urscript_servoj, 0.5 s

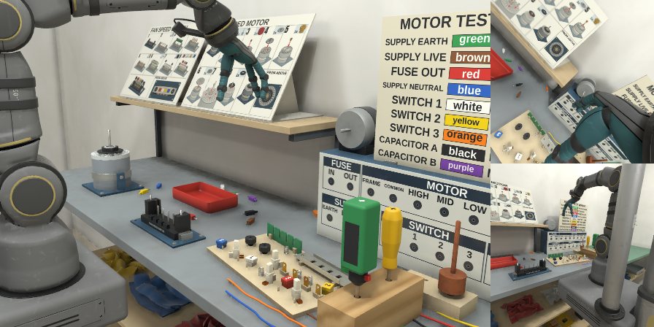R joints 10 -10 -5 95 9 59 -17, 449 -65 359, 0 0 -100, 100 0 0, 81, tips 13 -10 103, 18 89 104, 3 90 105. Torso joints 502. Base. Camera -131 -802 442, 61 76 -23, 78 -63 0
servoj([0.1662, -0.1781, -0.0955, 1.6648, 0.1649, 1.0315, -0.3050])
rq_move(0)
set_thumb([0.013, -0.010, 0.103])
set_index([0.018, 0.089, 0.104])
set_middle([0.003, 0.090, 0.105])
set_torso([0.502])
set_base([0.000, 0.000, 0.0000])

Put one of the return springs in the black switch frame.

servoj([0.1658, -0.1786, -0.0948, 1.6652, 0.1646, 1.0314, -0.3037])
set_base([0.000, 0.008, 0.0055])
